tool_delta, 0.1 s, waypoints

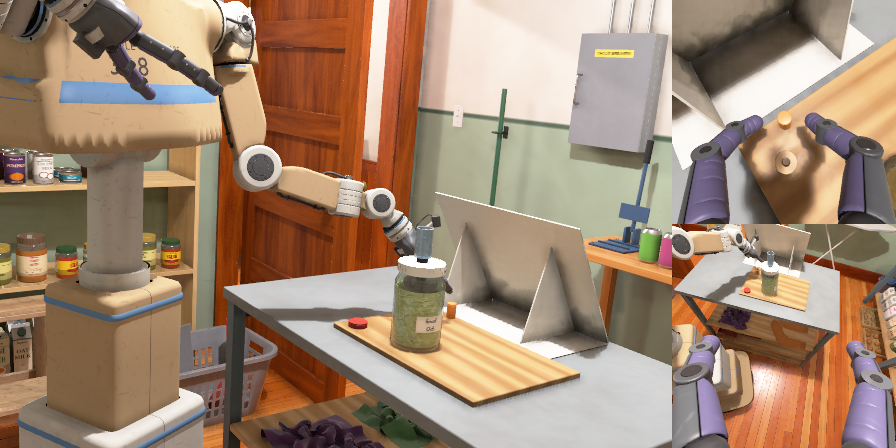R -197 32 920, 61 60 52, 70 -10 -71, 126, tips 0 -74 146, 0 74 147. L 270 439 1539, 70 72 1, 1 0 -100, 42, tips 0 30 146, 0 -29 147. Base. Camera 530, 1 20 98, 100 -7 0

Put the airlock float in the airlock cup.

R499500499500500500500 L499501503501500500501t500500499i500499500 B500500500
